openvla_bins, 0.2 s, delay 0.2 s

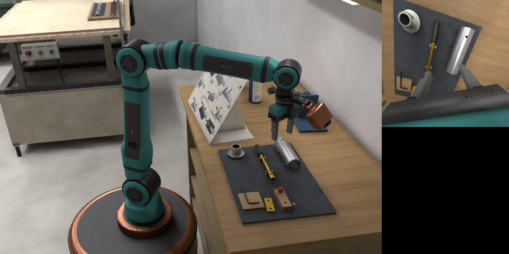R 323 22 1406, 3 87 49, 81 -31 50, 66. Base. Camera 863, -3 -87 -49

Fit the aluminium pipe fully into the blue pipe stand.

136 130 140 129 153 142 152 128 128 128
